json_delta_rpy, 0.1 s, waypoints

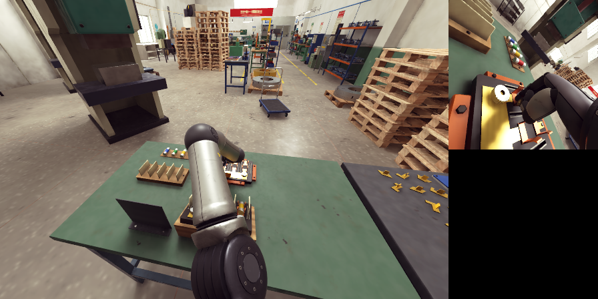R 218 -668 883, 24 -11 -97, 74 -63 25, 0, tips 18 37 67, 14 41 104, 5 36 63, -8 34 56. Base. Head -80 38. Camera 64 -86 1457, 14 -78 -62, -98 -17 0

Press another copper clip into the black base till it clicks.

{"arm": {"position": {"x": -1.4, "y": 0.9, "z": -20.1}, "rotation": {"roll": 0.5, "pitch": 0.3, "yaw": -0.1}, "thumb": {"thumb_x": 0.0, "thumb_y": 0.1, "thumb_z": 0.0}, "index": {"index_x": -0.8, "index_y": 2.4, "index_z": 0.8}, "middle": {"middle_x": 0.0, "middle_y": 0.0, "middle_z": 0.1}, "ring": {"ring_x": 0.1, "ring_y": -0.1, "ring_z": 0.4}}, "base": {"forward": -0.1, "left": 0.0, "turn_left": 0.0}, "head": {"pan": 0.2, "tilt": 0.0}}
